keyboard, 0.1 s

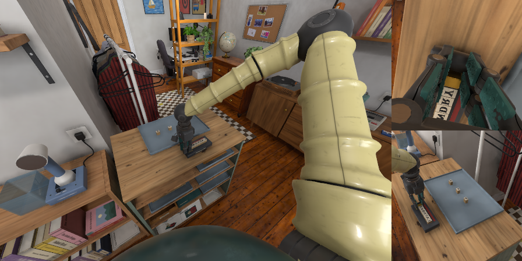R -55 566 504, -1 100 0, -57 0 82, 21. Camera 613, 0 66 75, 100 0 0

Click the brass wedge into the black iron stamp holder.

> r2 x21
